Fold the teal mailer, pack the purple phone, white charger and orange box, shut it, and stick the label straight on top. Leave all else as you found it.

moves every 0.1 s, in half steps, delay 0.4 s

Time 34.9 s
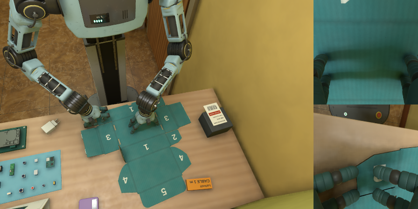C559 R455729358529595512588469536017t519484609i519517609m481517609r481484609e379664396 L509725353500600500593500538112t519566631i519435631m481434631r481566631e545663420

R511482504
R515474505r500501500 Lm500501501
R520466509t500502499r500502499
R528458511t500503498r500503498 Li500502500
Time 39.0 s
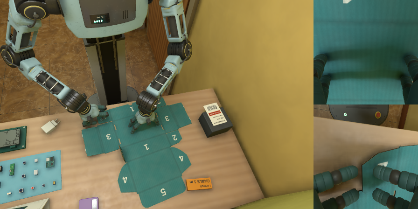C559 R454727358529595511588469535017t519483609i519517609m481517609r481483609e377664396 L509725353500600500593500537112t519566631i519434631m481434631r481566631e545663420

R515496505
R515488505 Li500503501
R519480506
R521470507t500501499r500502500 Lm500504502
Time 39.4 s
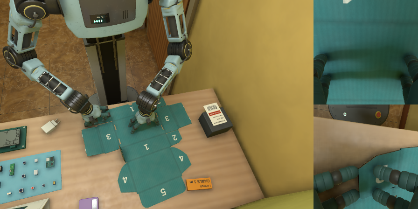C559 R455729359528595511589470535017t519483609i519517609m481517609r481483609e378665396 L509725353500600500593500538112t519566631i519434631m481434631r481566631e545663420

R527460509
R537452515501500498500
R552448520503500497500e533516503
R565454526505500491500
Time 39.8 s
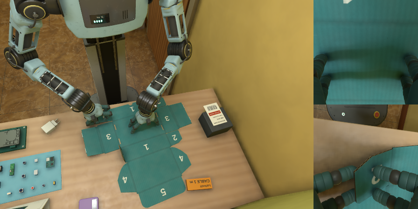C559 R458727360529595511589469535018t519483610i519517609m481517609r481482609e379665396 L509725353500600500593500537112t519566631i519434631m481434631r481566631e545663420

R580466531507500485500r500501499 Lt500494503
R584490532508500482500
R584514532506500481500 Lm500505502
R573538528506500483500 Lt500494502
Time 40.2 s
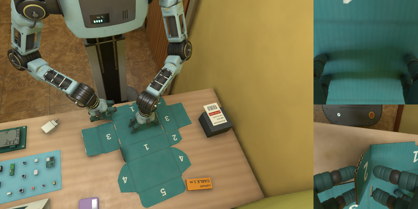C559 R464719363530595512588468535018t519483609i519517609m481517609r481483610e382666396 L509725353500600500593500538112t519566631i519434631m481434631r481566631e545663420

R560550522504500487500
R541550516r500501500
R526540511r500500501
R513526504 Lr500494503
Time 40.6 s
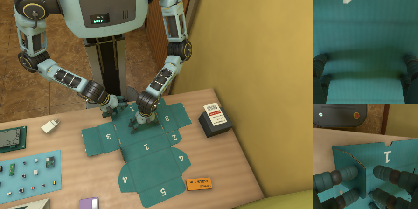C559 R478718368539591515585458533018t519483609i519517609m481517609r481483609e390670397 L509725353500600500593500538112t518566632i519434631m481434631r481566631e545663420

R504514501t500500501r500499500
Rt500500501 Lt501495501
Lr500494502
Rr500498501
